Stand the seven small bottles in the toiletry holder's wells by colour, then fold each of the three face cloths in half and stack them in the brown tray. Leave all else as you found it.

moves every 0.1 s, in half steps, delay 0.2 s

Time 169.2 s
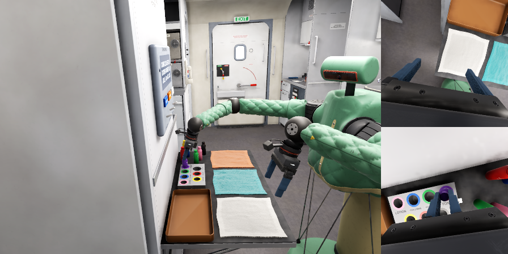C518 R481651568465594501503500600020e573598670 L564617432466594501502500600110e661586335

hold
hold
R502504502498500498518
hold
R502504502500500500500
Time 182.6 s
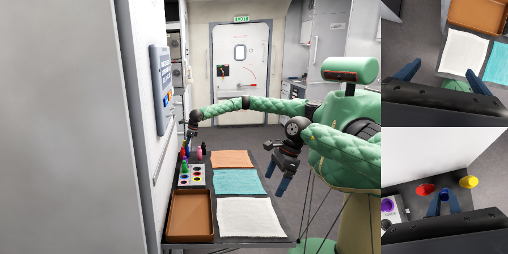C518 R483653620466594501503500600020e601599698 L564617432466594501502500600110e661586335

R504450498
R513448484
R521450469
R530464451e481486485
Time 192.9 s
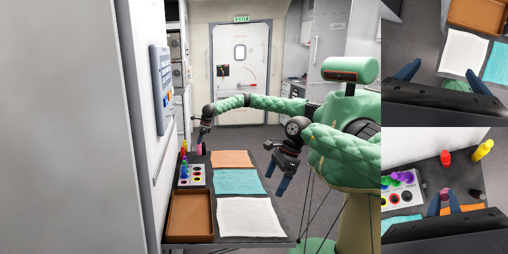C518 R503640595466594501503500600020e599594697 L564617432466594500502500600110e661586335

R499496426e444494450 Le490498502
R499494426
R499494422
R499498426
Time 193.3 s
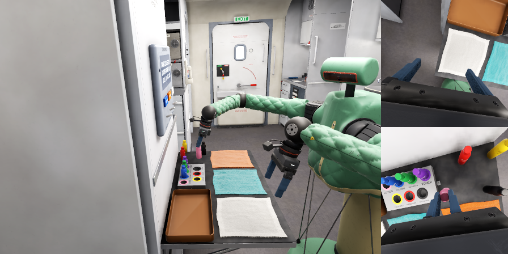C518 R502639580466594501504500600020e588593687 L564617432466594501502500600110e661587335

R497496426
R497496424
R497496424
R499496426
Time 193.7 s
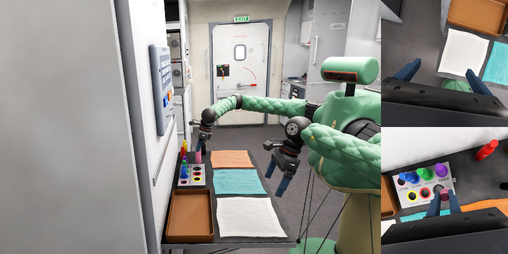C518 R500639561466594501504500600020e577593675 L564617432466594500502500600110e661587335

R499496426
R497496426e457498434
R495496426e459494432
R489496428
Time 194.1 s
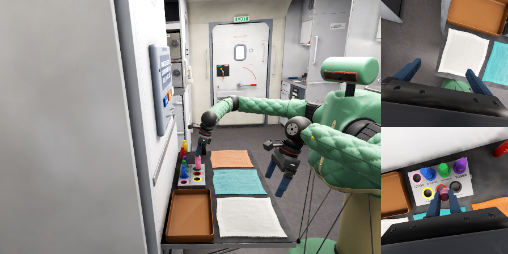C518 R499639546466594501504500600020e568592662 L564617432466594500502500600110e661586335

R479498431
R466496445
R458502458
R453502470
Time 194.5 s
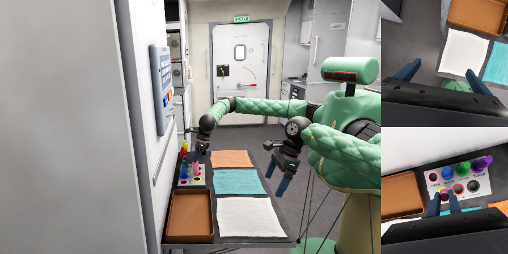C518 R494639531466594501504500600020e560591648 L564617432466594501502500600110e660586335

R455502480
R461500486
R466502489
R476506493
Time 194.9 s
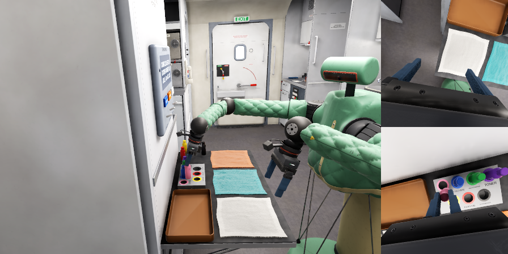C518 R484640526466594501504500600020e557592640 L564617432466594500502500600110e660586335

R484512495
R492512498
R500508502
hold
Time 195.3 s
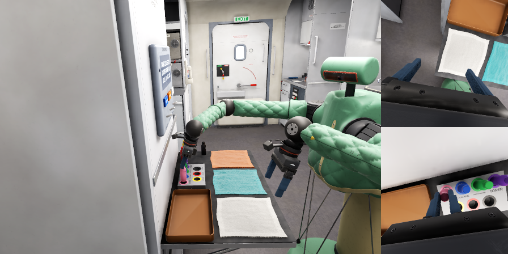C518 R479644524466594501504500600020e555593637 L564617432466594501502500600110e660586335

hold
R502496500
hold
hold
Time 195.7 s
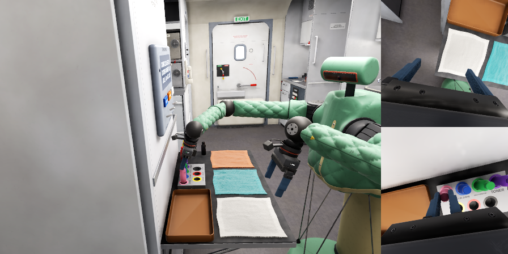C518 R479644524466594501503500600020e555594637 L564617432466594501502500600110e660586335

hold
R504502504
R504506504
R502512502
R502514502
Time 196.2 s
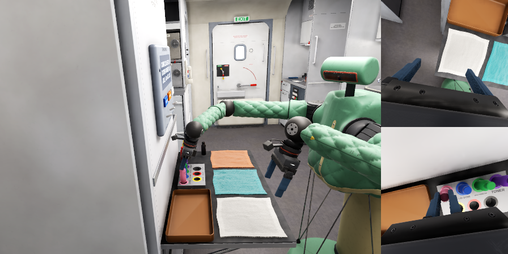C518 R479645524466594501503500600020e556594637 L564617432466594501502500600110e660586335

R502516502
R502516502
R502512502
R502510502
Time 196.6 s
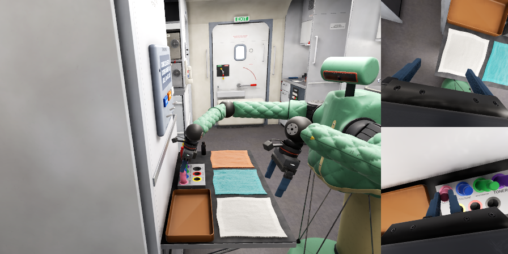C518 R479649524466594501503500600020e555596637 L564617432466594501502500600110e660586335

R502506502
R502504500
hold
R504498502
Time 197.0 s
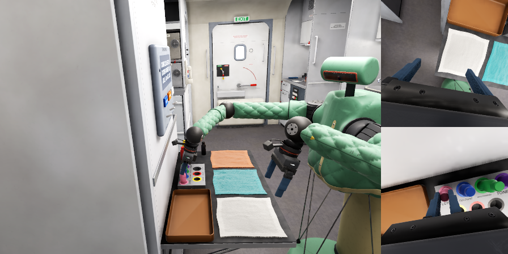C518 R479651524466594501503500600020e555597637 L564617432466594501502500600110e660586335

hold
hold
R502498502500500500518
hold
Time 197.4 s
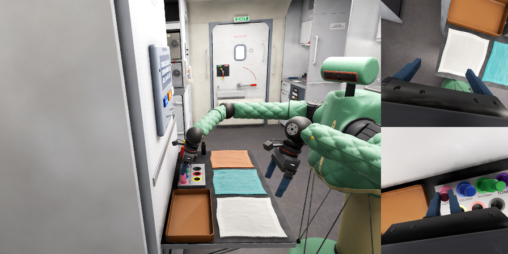C518 R479651524466594501503500600020e556597637 L564617432466594501502500600110e660586335

hold
hold
hold
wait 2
R502486502
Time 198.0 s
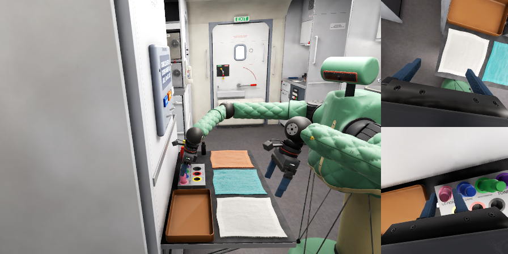C518 R479652524466594501503500600038e556597637 L564617432466594501502500600110e660586335

R502474502
R502458504
R502450510
R501454534
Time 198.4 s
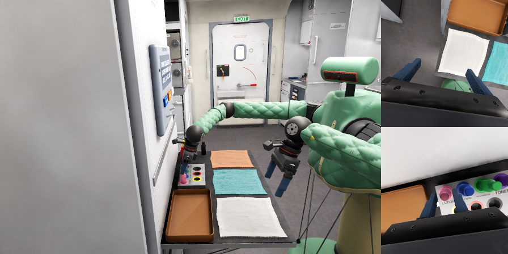C518 R479647524466594501503500600038e556595637 L564617432466594501502500600110e660586335

R502466562
R501482580
R501494586
R501498588
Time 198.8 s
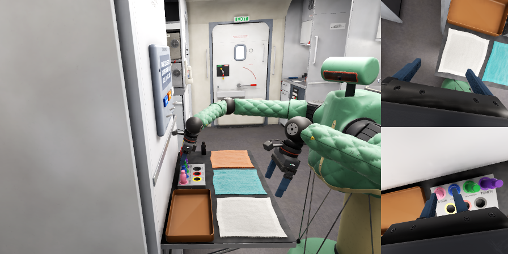C518 R479640536466594501503500600038e560592647 L564617432466594501502500600110e660586335

R500498590
R501498586
R501498588
R501498588
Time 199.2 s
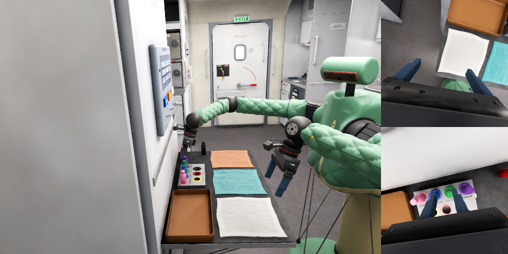C518 R479640555466594501503500600038e567593661 L564617432466594501502500600110e661587335

R500498590
R500498590
R501498588
R501500588
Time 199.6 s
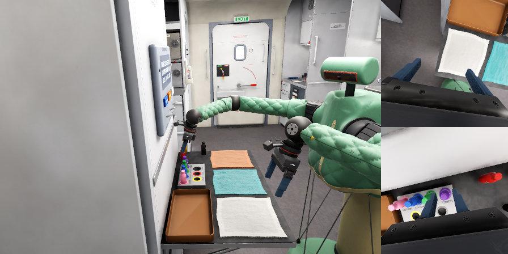C518 R479640574466594501503500600038e576594674 L564617432466594501502500600110e661587335

R501500588
R501498588
R501498588
R501500588e535498533
